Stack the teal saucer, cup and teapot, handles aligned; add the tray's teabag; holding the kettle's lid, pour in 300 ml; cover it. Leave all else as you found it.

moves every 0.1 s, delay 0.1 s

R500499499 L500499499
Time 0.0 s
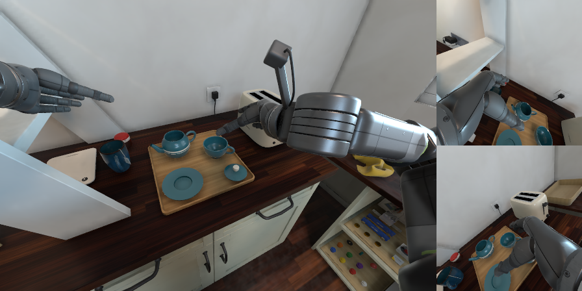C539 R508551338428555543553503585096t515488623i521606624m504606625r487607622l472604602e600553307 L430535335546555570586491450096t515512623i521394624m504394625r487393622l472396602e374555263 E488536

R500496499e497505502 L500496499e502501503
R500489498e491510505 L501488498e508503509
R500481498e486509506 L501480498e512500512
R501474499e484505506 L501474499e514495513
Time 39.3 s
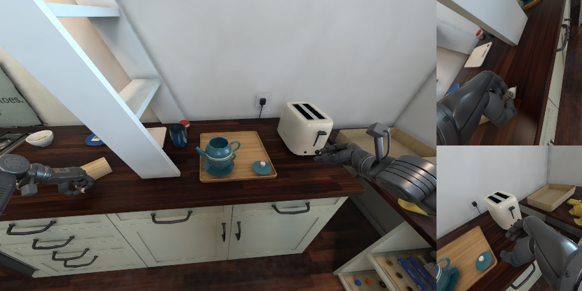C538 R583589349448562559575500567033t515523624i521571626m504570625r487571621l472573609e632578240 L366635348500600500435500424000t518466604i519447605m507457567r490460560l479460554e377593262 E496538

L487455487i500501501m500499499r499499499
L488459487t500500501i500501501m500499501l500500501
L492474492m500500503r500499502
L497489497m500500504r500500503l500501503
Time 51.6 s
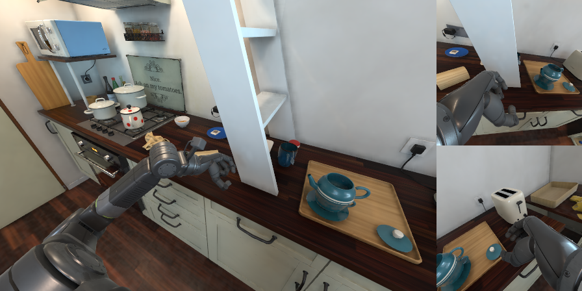C534 R637591278491562578599500512033t515523624i521571626m504570625r487571621l472573609e602615180 L510595341570567476468500405026t516481606i516424607m506457574r490460566l479461559e406607306 E531534

B496544500
B496547501
B495551501
B495553500
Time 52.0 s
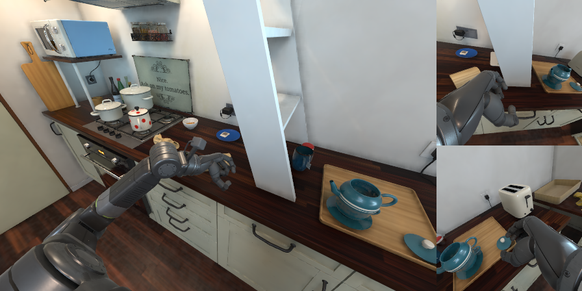C534 R637591278491561578599500512033t515523624i521571626m504570625r487571621l472573609e602615180 L509595341570568476467501405026t516481606i516424607m506457574r490460566l479461559e406607306 E531534

B495555500
B495558501
B494561501
B494562500
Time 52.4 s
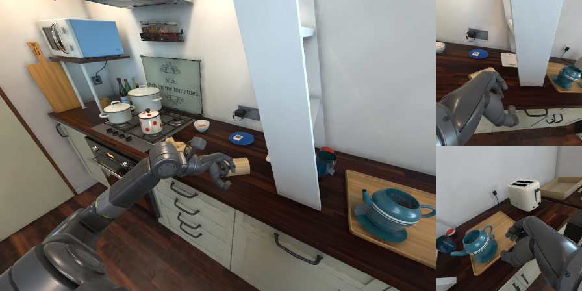C534 R637591278491561578599500512033t515523624i521571626m504570625r487571621l472573609e602615180 L509595341570567476468500405026t516481606i516424607m506457574r490460566l479461559e406607306 E531534

B494564500
B494566501
B494569501
B494569500
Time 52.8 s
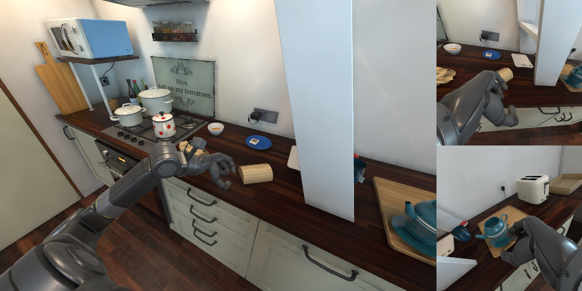C534 R637591278491561578599500512033t515523624i521571626m504570625r487571621l472573609e602615180 L510595341570567476468501405026t516481606i516424607m506457574r490460566l479461559e406607306 E531534

B494571500
B493571501
B493572501
B493572501
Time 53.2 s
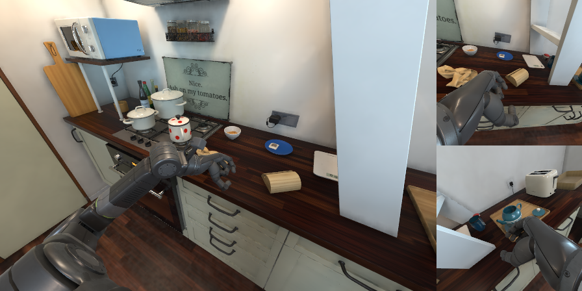C534 R637591278491562578599500512033t515523624i521571626m504570625r487571621l472573609e602615180 L510595341570567476468500405026t516481606i516424607m506457574r490460566l479461559e406607305 E531534

B494572501
B494573501
B494571500
B493571500
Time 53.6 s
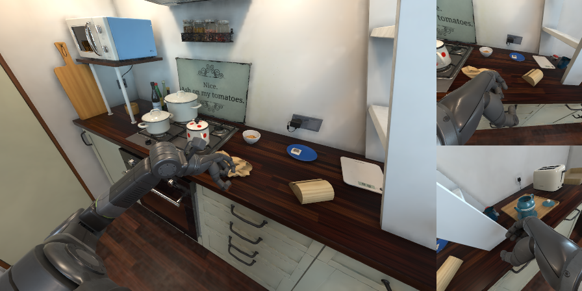C534 R637591278491562578599500512033t515523624i521571626m504570625r487571621l472573609e603615180 L510595341570567476468500405026t516481606i516424607m506457574r490460566l479461559e407607306 E531534

B493570500
B493570501
B494568501
B494567501
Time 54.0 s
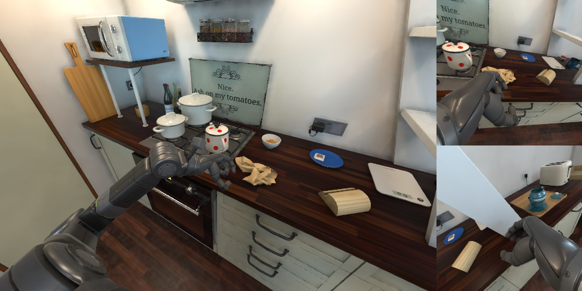C534 R637591278491562578599500512033t515523624i521571626m504570625r487571621l472573609e603615180 L510595341570567476467500405026t516481606i516424607m506457574r490460566l479461559e407607306 E531534

B494564500
B494562500
B495560501
B495558501
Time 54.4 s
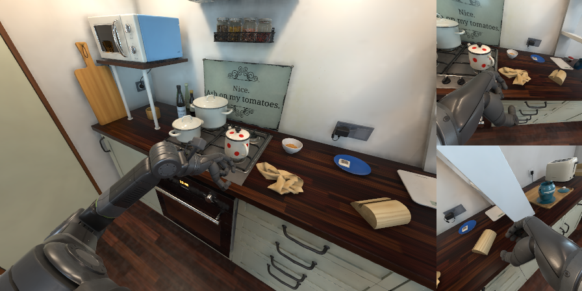C534 R637591278491562578599500512033t515523624i521571626m504570625r487571621l472573609e603615180 L510595341570567476467500405026t516481606i516424607m506457574r490460566l479461559e407607305 E531534

B495555500
B495553500
B495550501
B496547501
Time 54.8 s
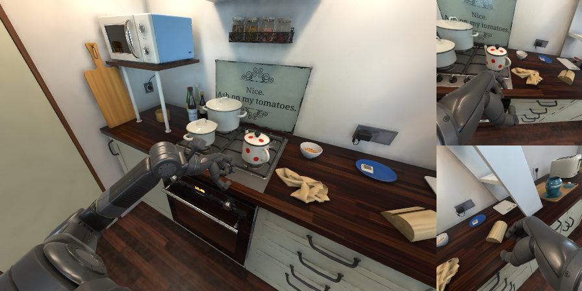C534 R637591278491562578599500512033t515523624i521571626m504570625r487571621l472573609e603615180 L510595341570567476467500405026t516481606i516424607m506457574r490460566l479461559e407607305 E531534

B496544500
B496540500
B496537500
B497533501
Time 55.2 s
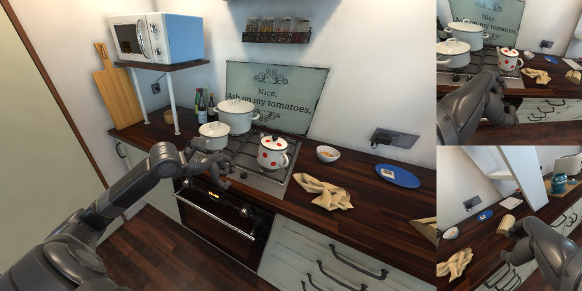C534 R637591278491562578599500512033t515523624i521571626m504570625r487571621l472573609e603615180 L510595341570567476467500405026t516481606i516424607m506457574r490460566l479461559e407607305 E531534

B498529500
B498526500
B498522500
B498518501
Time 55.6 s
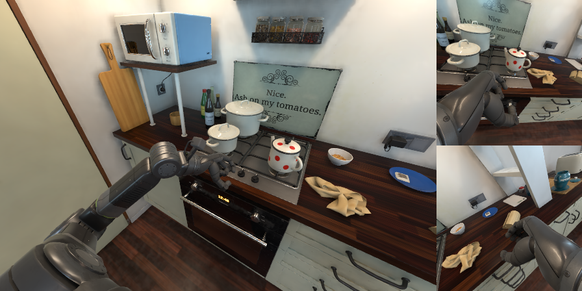C534 R637591278491562578599500512033t515523624i521571626m504570625r487571621l472573609e603615180 L510595341570567476467500405026t516481606i516424607m506457574r490460566l479461559e407607305 E531534

B499514500
B499510500
B499505500
hold
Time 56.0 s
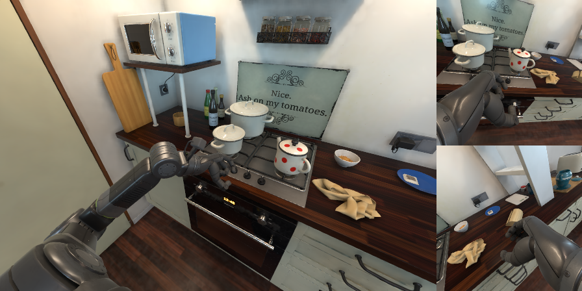C534 R637591278491562578599500512033t515523624i521571626m504570625r487571621l472573609e603615180 L510595341570567476467500405026t516481606i516424607m506457574r490460566l479461559e407607305 E531534

hold
hold
hold
hold
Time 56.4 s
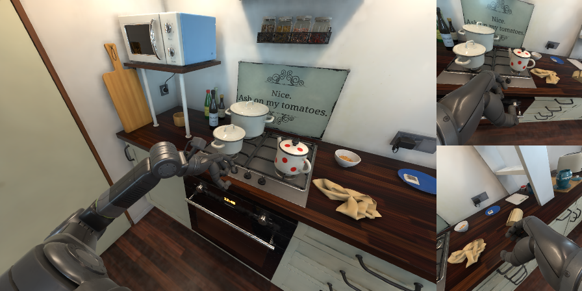C534 R637591278491562578599500512033t515523624i521571626m504570625r487571621l472573609e602615180 L510595341570567476467500405026t516481606i516424607m506457574r490460566l479461559e406607306 E531534

Rt499494500i500497500m500496500r500505500l500505500
Rt497479500i501493501m500490499r501514501l503503500
Rt496479501i501486496m500487495r501514501l503505500
Rt496477499i500486496m500487494r500513500l502504500
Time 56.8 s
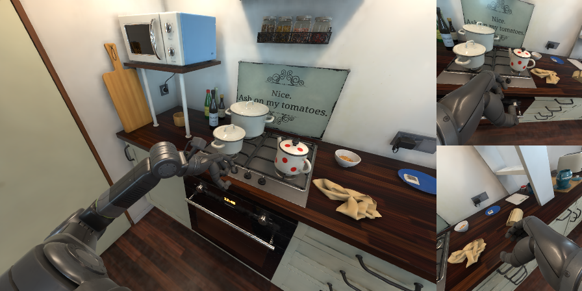C534 R637591278491562578599500512036t514517625i521568626m504566625r487576622l473576609e603615180 L510595341570567476467500405026t516481606i516424607m506457574r490460566l479461559e406607305 E531534

Rt496478496i499486495m501487493r500509499
Rt497479494i499487494m501488492l500503500
Rt497481493i499487493m501489492r500503500l500503500
Rt498486494i499489494m500489492
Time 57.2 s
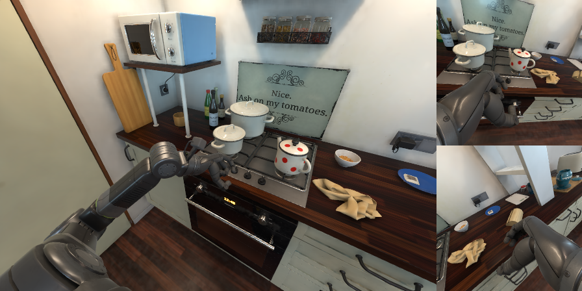C534 R637591278491562578599500512047t509488622i521550621m505550617r488590621l475580609e603615180 L510595341570567476468500405026t516481606i516424607m506457574r490460566l479461559e406607306 E531534

Ri499492494m500492492l500503500
Ri499495495m500495494l499503500
Rt500498499
Ri500497496l499503500
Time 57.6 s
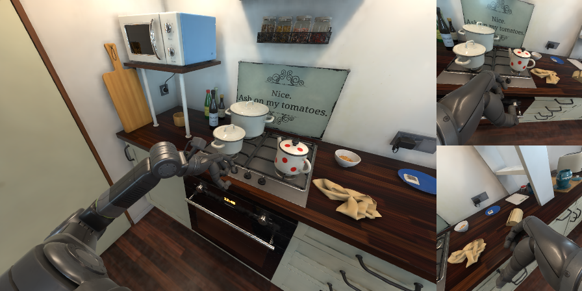C534 R637591278491562578599500512049t507474616i520538612m505538607r488591622l475584609e603615180 L510595341570567476468500405026t516481606i516424607m506457574r490460566l479461559e406607306 E531534

Ri500498496m500499499
Ri500498496l500503500
R501500500i500498496l500503500
Ri500498496l499504499
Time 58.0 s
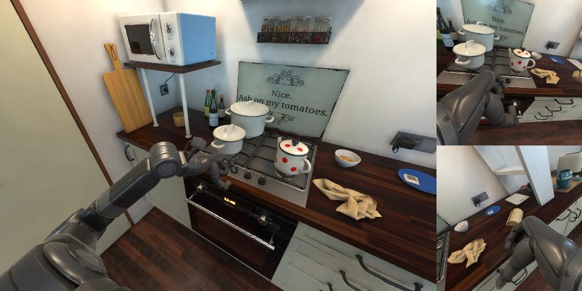C534 R637591278491562578599500512047t507474616i520535607m505537605r488591622l474588609e603615180 L510595341570567476468500405026t516481606i516424607m506457574r490460566l479461559e406607305 E531534

Ri500498496l498506498
Ri500499496
Ri500499497
hold
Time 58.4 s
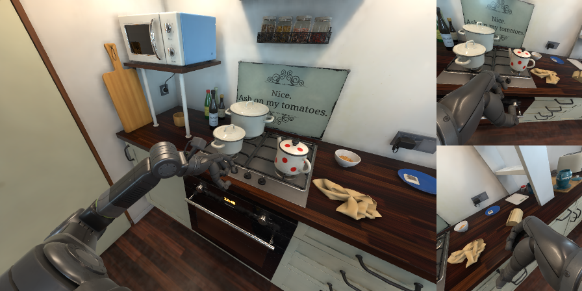C534 R638591278491562578599500512046t507474616i520533602m505537605r488591622l473592608e603615180 L510595341570567476468500405026t516481606i516424607m506457574r490460566l479461559e406607306 E531534

R496502511501499500500
R489506530502498500500l500502499
R483509544502497501500
R481510550502497501500
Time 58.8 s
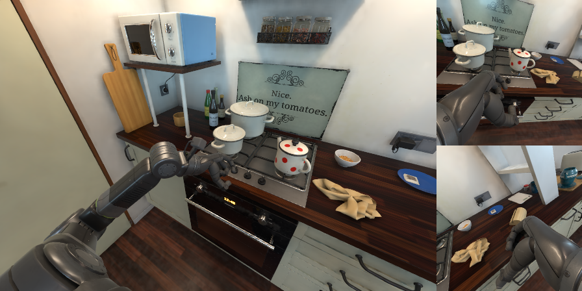C534 R635593286489560579599500514046t507474616i520532601m505537605r488591622l473593608e603616184 L510595341570567476468501405026t516481606i516424607m506457574r490460566l479461559e406607306 E531534

R481509549503497500500
R481509548503496500500
R481509548503496501500
R481510547503497501500
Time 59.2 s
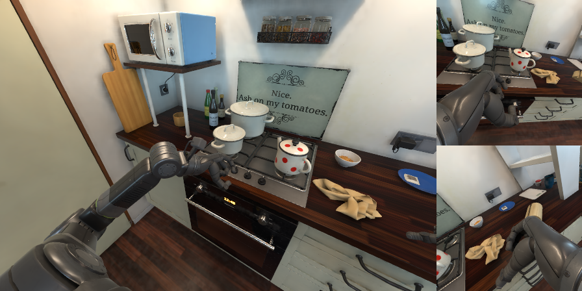C534 R627597306484558580598500519046t507474616i520532601m505537605r488591622l473592608e602620200 L510595341570567476468500405026t516481606i516424607m506457574r490460566l479461559e406607305 E531534

R481510548503497501500
R481510548503496501500
R482509547503496500500e489501534
R482510547503497500500e488499533
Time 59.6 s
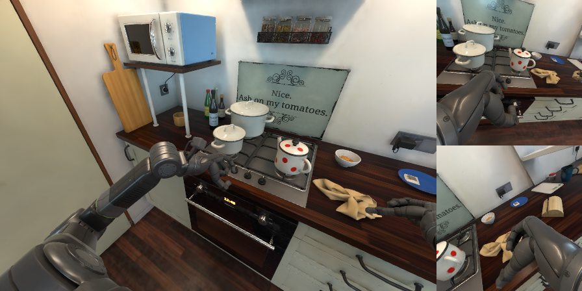C534 R619601326479554582597501524046t507474616i520532601m505537605r488591622l473592608e596622215 L510595341570567476468500405026t516481606i516424607m506457574r490460566l479461559e406607305 E531534

R482510547503497501500
R481510546503497501500
R481510547503497501500
R482509547503497501500e492490531
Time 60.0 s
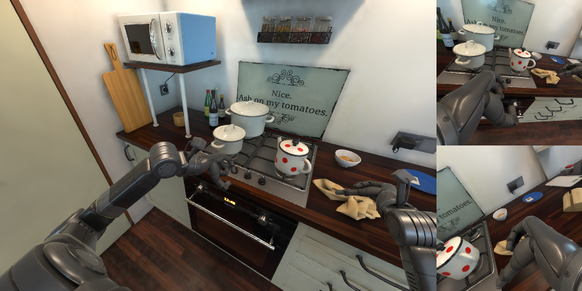C534 R610605346475551582596500529046t507474616i520532601m505537605r488591622l473592608e591622229 L510595341570567476468500405026t516481606i516424607m506457574r490460566l479461559e406607305 E531534

R483509546502497501500e499484529
R483510546502497500500e504479528
R487507535502498500500e504482521
R495504517502499500500e504490510
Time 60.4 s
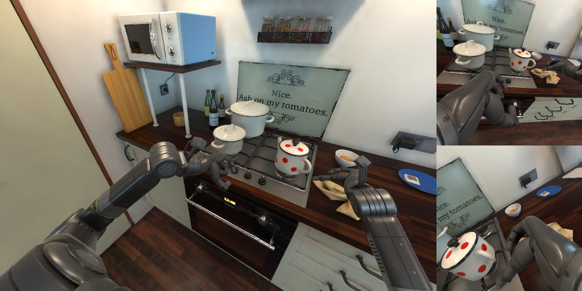C534 R602609366471548583594500534046t507474616i520532601m505537605r488591622l473593608e589616242 L510595341570567476468500405026t516481606i516424607m506457574r490460566l479461559e407607305 E531534

R500500502501500501500
hold
hold
E491501
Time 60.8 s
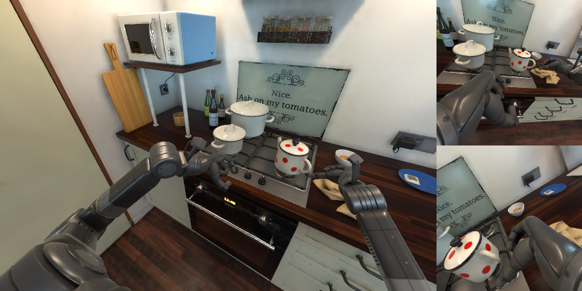C534 R602609368470547583594500534046t507474616i520532601m505537605r488591622l473593608e590613245 L510595341570567476467500405026t516481606i516424607m506457574r490460566l479461559e407607305 E531534

E467504
E435508
E408512
E398513
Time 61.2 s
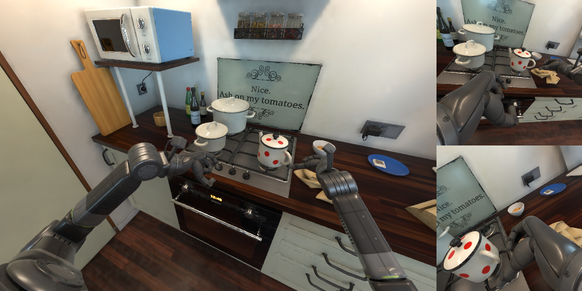C535 R578609383457547577588500548046t507474616i520532601m505537605r488591622l473593608e586612259 L491595341573567487483500401026t516481606i516424607m506457574r490460566l479461559e395607290 E522535

E410512
E439508
hold
hold
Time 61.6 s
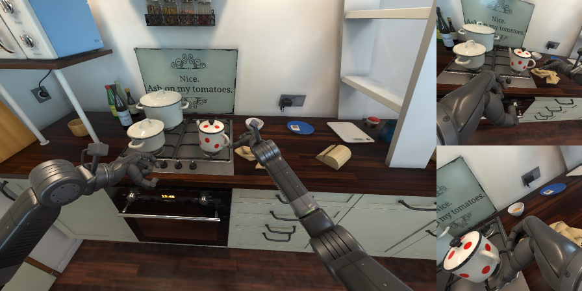C538 R519608402433547558565500576046t507474616i520532601m505537605r488591622l473593608e569611288 L452594333573567514518500402026t516481606i516424607m506457574r490460566l479461559e380606251 E502538

hold
hold
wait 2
R492505507
R483511514
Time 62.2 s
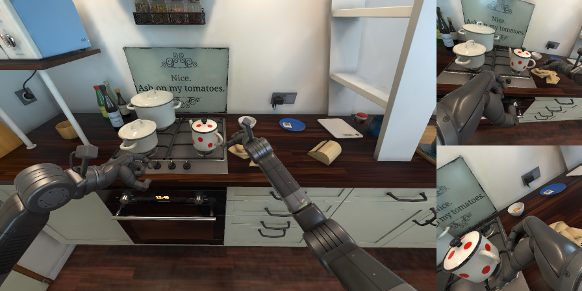C538 R514608402432547556563500577046t507474616i520532601m505537605r488591622l473593608e567611290 L449594331572567515521500402026t516481606i516424607m506457574r490460566l479461559e379606248 E500538

R478512516
R481510514
R484508513
R485507512
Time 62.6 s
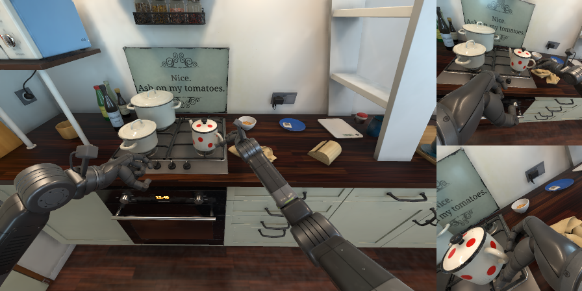C538 R507613408432547556563500577046t507474616i520532601m505537605r488591622l473593608e559609294 L449594331572567515521500402026t516481606i516424607m506457574r490460566l479461559e379606247 E500538

R486507511
R486506510
R488503502
R489500493
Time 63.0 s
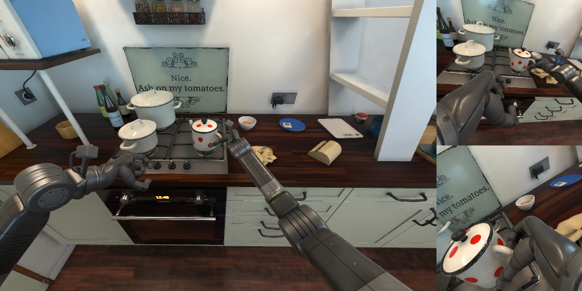C538 R500617414432547556563500577046t507474616i520532601m505537605r488591622l473594608e551605297 L449593331572567515521500402026t516481606i516424607m506457574r490460566l479461559e379606248 E500538

R491500487500502500500e500506495
R490500486e502504497
R491501489500503500500e500502498
R493502493500504500500e496501499
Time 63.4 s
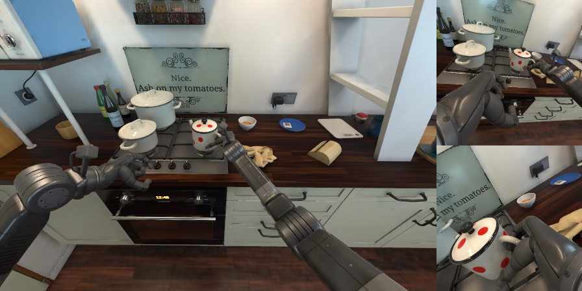C538 R495617410433547557565500576046t507474616i520532601m505537605r488591622l473594608e550606296 L449594331572567515521500402026t516481606i516424607m506457574r490460566l479461559e379606248 E500538

R496501497
hold
hold
hold
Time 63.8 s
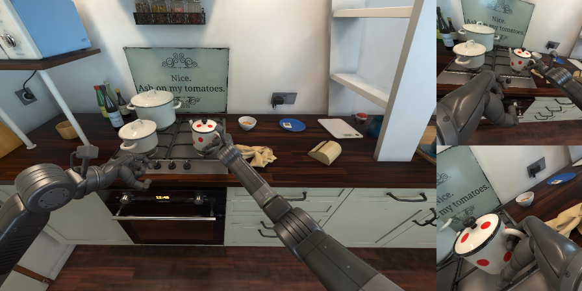C538 R493618409435547559567500574046t507474616i520532601m505537605r488591622l473594608e549607295 L449594331572567515521500402026t516481606i516424607m506457574r490460566l479461559e379606248 E500538

hold
hold
R502498498
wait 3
Ri499498495m501495493
Ri499497494
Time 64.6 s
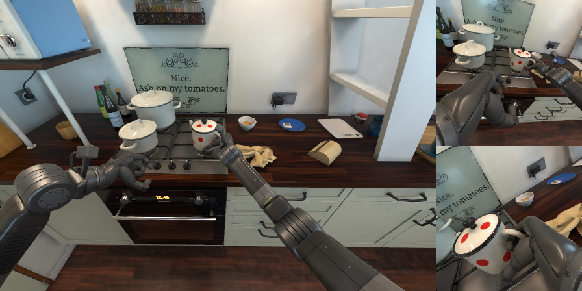C538 R493618408435547559567500574046t507474616i520532601m505537605r488591622l473594608e549607295 L449594331572567515521500402026t516481606i516424607m506457574r490460566l479461559e379606248 E500538

Ri499497494m500496493
Ri500499495m500499495
Ri500500496m500500496
Ri500500496m500500496
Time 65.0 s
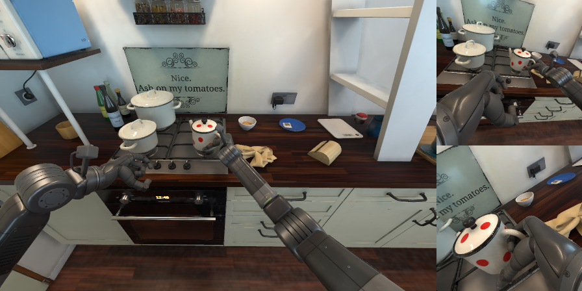C538 R493618408435547559567500574042t507474616i519529593m505532596r488591622l473594608e549607295 L449594331572567515521500402026t516481606i516424607m506457574r490460566l479461559e379606248 E500538

Ri500500496m500500496
Ri500500496m500501496
Ri500500496m500501496
Ri500500496
Ri500501496m500500499
Ri500501496
Rt500503502i500501497r500493500l498499500
Rt501513506i500501496r499487500l495495502
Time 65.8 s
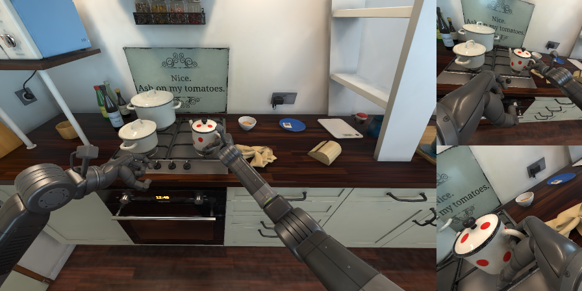C538 R493618408435547559567500574043t507474616i519530582m506533589r488591622l473593608e549607295 L449594331572567515521500402026t516481606i516424607m506457574r490460566l479461559e379606248 E500538

Rt503519507i500501496r499488500l497487504
Rt503519505i500501496r499489500l497490503
Rt503516503i500501496r500490500l497492502
Rt502513501i500502497r500490500
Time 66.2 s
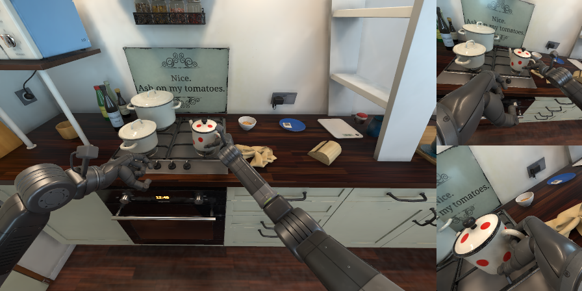C538 R493618408435547559567500574023t510495624i519532578m506533589r487577622l469581612e549607295 L449594331572567515521500402026t516481606i516424607m506457574r490460566l479461559e379606248 E500538

Ri500502497r501490500
Rt501504500i501502497
Ri501502497
Ri501502497
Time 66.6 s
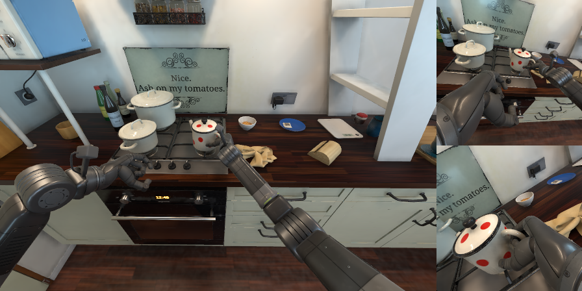C538 R493618408435547559567500574014t512505624i520534573m506533589r488565622l466578612e549607295 L449594331572567515521500402026t516481606i516424607m506457574r490460566l479461559e379606248 E500538

Ri500502497
Ri500502497
Ri500502497
Ri500502497
Ri500502497
Ri500502497
Ri501503497
hold
Ri501503498
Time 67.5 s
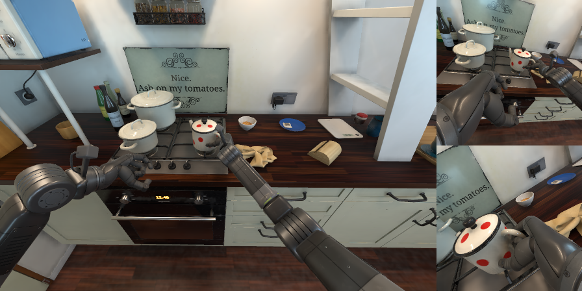C538 R493618408435547559567500574017t512504624i520540565m506533589r488565622l466578612e549607295 L449594331572567515521500402026t516481606i516424607m506457574r490460566l479461559e379606248 E500538

Ri501503498
Ri500503498
Ri500503499
Ri499501500
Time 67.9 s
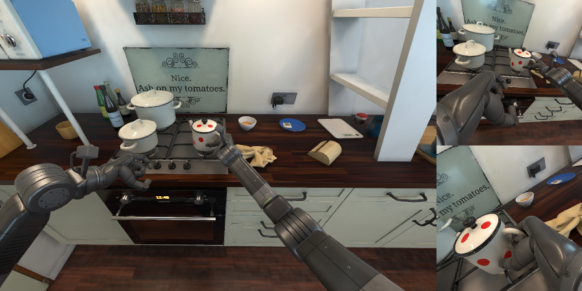C538 R493618408435547559567500574019t512505624i521543563m506533589r488565622l466578612e549607295 L450594331572567515521500402026t516481606i516424607m506457574r490460566l479461559e379606248 E500538

Ri499499501
Ri499497502r500500499
Ri500497501
R501498499500500501500i500496501
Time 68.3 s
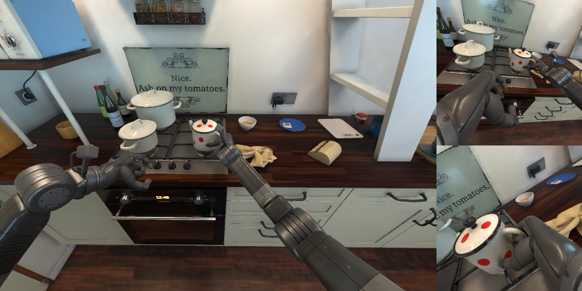C538 R493618409435547559567500574018t512504624i520542564m506533589r488565621l466578612e549607295 L450594331572567515521500402026t516481606i516424607m506457574r490460566l479461559e379606248 E500538

R499495499503500503500i501499500
R498492500505500506500i500501500e501502499
R498490500507500508500i501503499r500500501e504501500
R499487500509500508500i500503499e503503498
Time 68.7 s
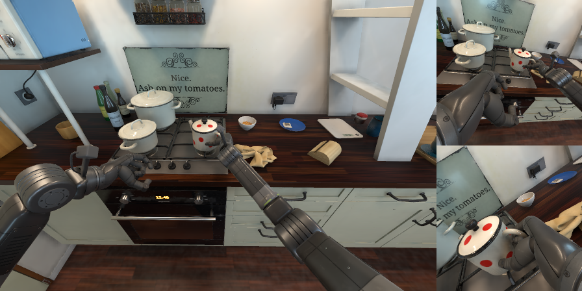C538 R493616409433541561567500574018t512504624i520541564m506533589r487566621l466578612e549608295 L449594331572567515521500402026t516481606i516424607m506457574r490460566l479461559e379606248 E500538

R499485499510500508500i500503498r500498502e499505496
R499481498509500507500i500502496r501498502
R500477498508499505500t503499501i500500494r503496502
R501475498505500502500t504502501i500500493
